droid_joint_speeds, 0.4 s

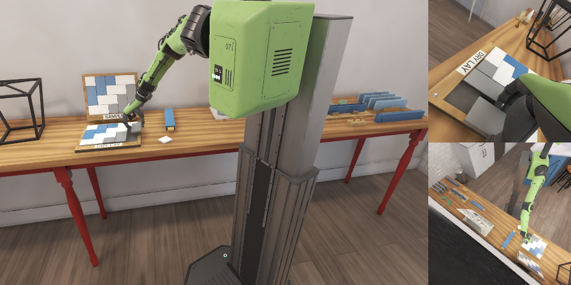R joints -56 70 49 31 91, 127 -697 48, -7 8 -99, 92 -38 -9, 45, tips 15 14 124, 23 74 125, 6 74 126, -10 44 56. Torso joints 798. Base. Camera 480 447 628, -51 -69 -51, -81 59 2

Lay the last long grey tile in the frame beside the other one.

[0.04, -0.03, -0.01, -0.01, -0.05, 0.68, 0.000, 0.000, 0.000, 0.000, 0.000, 0.000, 0.001, -0.004, -0.001, 0.000, 0.000, 0.000, 0.000, 0.000, 0.000, 0.000]
